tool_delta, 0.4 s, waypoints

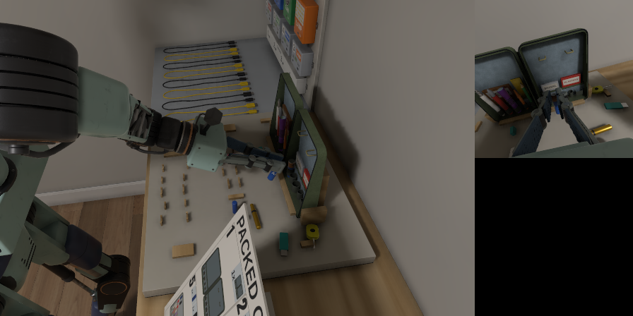R 59 506 532, 90 42 7, 9 -4 -99, 13. Base. Camera 618, -2 68 73, 100 4 0

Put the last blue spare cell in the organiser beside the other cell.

R513500504504546505496 B500500500
